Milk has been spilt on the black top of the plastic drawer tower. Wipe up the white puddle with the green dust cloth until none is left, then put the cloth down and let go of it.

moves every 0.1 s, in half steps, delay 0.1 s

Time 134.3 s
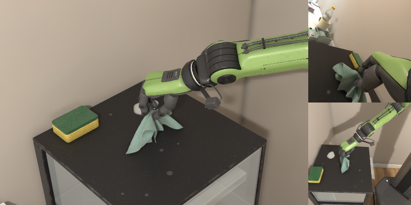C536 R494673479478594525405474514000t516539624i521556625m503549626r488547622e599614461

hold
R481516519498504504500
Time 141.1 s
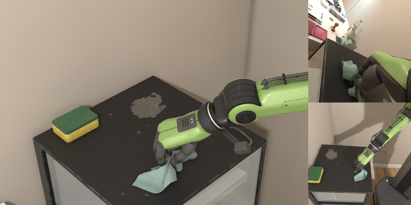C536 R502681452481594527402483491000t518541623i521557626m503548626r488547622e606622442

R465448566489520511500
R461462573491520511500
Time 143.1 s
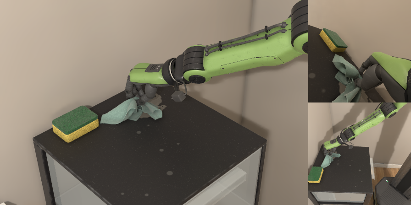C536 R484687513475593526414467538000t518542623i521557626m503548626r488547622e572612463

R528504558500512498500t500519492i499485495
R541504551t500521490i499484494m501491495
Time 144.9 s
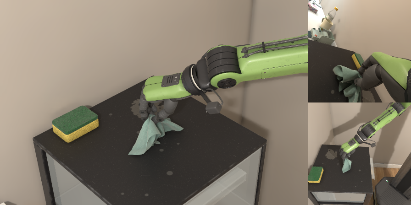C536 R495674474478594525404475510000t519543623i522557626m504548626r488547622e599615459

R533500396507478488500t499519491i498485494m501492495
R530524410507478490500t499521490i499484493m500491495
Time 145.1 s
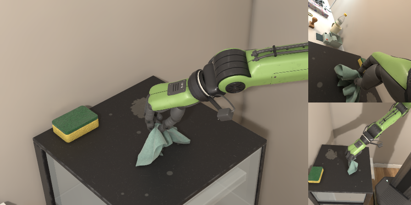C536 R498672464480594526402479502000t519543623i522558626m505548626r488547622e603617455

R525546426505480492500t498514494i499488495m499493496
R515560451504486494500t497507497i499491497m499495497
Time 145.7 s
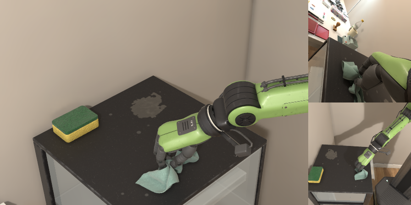C536 R503685450482594528402485488000t519542623i521557626m503546625r488547622e605622441

hold
hold
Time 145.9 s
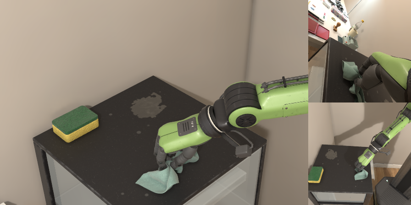C536 R503685450482594528402484488000t519542623i521557626m503546625r488547622e605622440

hold
hold
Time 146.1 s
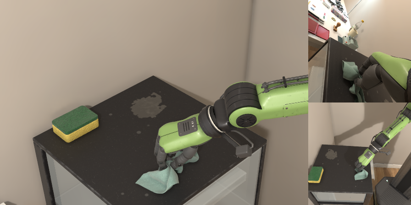C536 R503685450482594528402484488000t519542623i521557626m503546625r488547622e606622440

Rt497500500i500499499m500505501r499507501
R500498500t496480502i500516501m500521502r498522503
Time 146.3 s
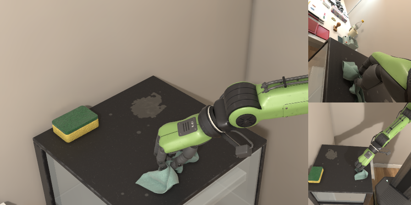C536 R503685450482594528402484488000t519542623i521557626m503547625r488547622e606622440

Rt496464502i500530501m500539502r498538501
Rt498464501i500526500m501538500r500534499
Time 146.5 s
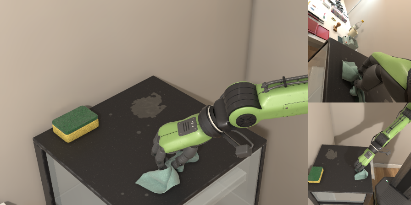C536 R503685450482594528402484488014t516533625i521565626m503559627r486561624e606622440

Ri500519498m501523498r502521497
Rm501509498r502510498
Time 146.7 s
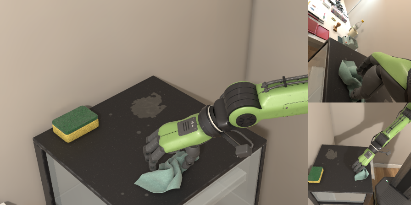C536 R503685450482594528402484488062t515508625i521584626m504586627r486585623e606622440

Rr501504499
hold
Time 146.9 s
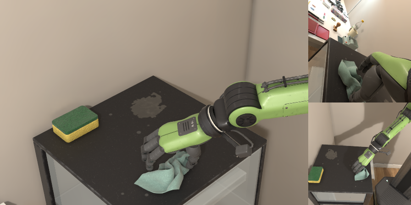C536 R503685450482594528402484488072t515503625i521590625m504590626r487590622e606622440

hold
R500498500
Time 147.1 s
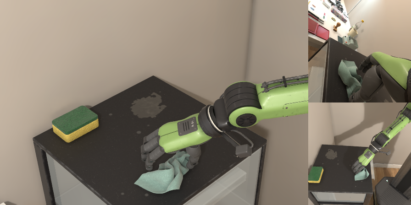C536 R503685450482594528402484488073t515503625i521591625m504590626r487591622e606622440

R500496500
R500494500
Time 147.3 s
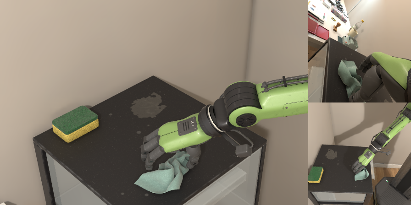C536 R503684450482594528402484488073t515503625i521591625m504590626r487591622e606622440

R500486500
R502472498
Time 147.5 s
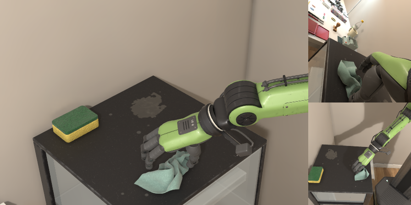C536 R503684450482594528402484488073t515503625i521591625m504590626r487591622e606622441

R506452496500502500500
R512434495
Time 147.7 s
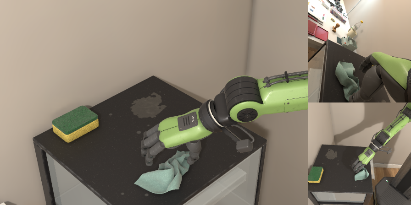C536 R503680450482594528402484488073t515503625i521591625m504590626r487591622e607621441

R521420493
R529412490
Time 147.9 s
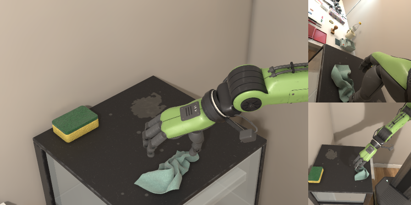C536 R505673449482594528402484489073t515503625i521591625m504590626r487591622e609620443

R531420488
R531434488
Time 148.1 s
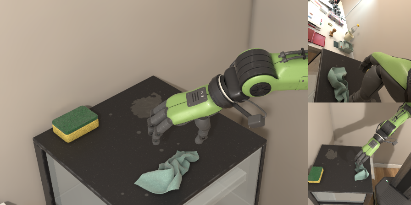C536 R508664448482594528402484489073t515503625i521591625m504590626r487591622e612618446

R521458491
hold
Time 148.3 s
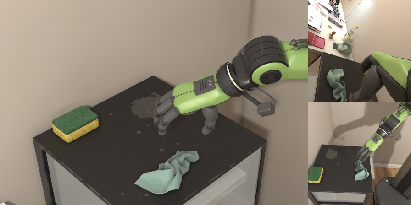C536 R511658447482594528402484489073t515503625i521591625m504590626r487591622e615616449

R502498498500500500500
hold
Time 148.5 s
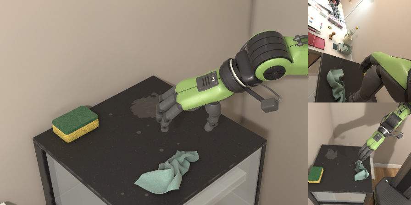C536 R511657447482594528402484489073t515503625i521591625m504590626r487591622e616615450

hold
hold
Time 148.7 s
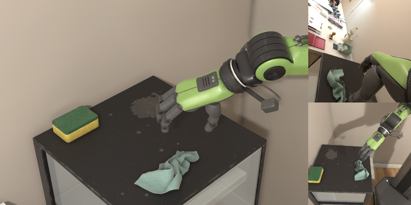C536 R511657447482594527402484489073t515503625i521591625m504590626r487591622e616615450

hold
hold
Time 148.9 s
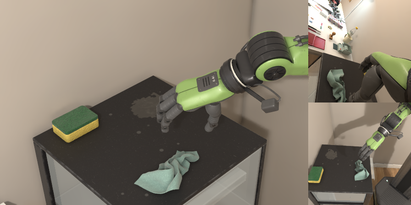C536 R512657447482594528402484489073t515503625i521591625m504590626r487591622e616615450

hold
hold
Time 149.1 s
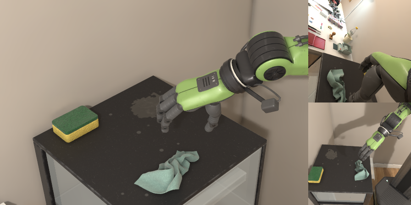C536 R511657447482594528402484489073t515503625i521591625m504590626r487591622e616615450

hold
hold
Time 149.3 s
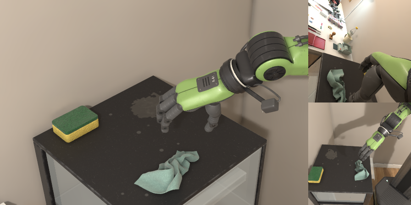C536 R511657447482594528402484489073t515503625i521591625m504590626r487591622e616615450

hold
hold
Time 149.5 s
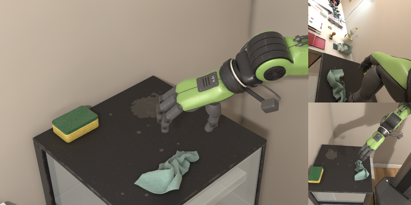C536 R511657447482594528402484489073t515503625i521591625m504590626r487591622e616615450

hold
hold
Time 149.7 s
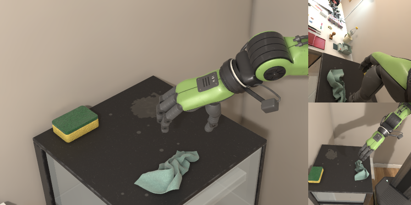C536 R511657447482594528402484489073t515503625i521591625m504590626r487591622e616615450

hold
hold
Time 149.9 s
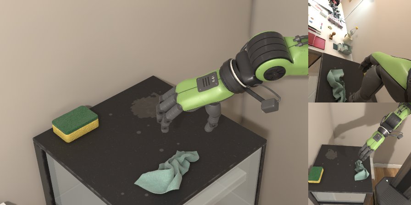C536 R511657447482594528402484489073t515503625i521591625m504590626r487591622e616615450

done
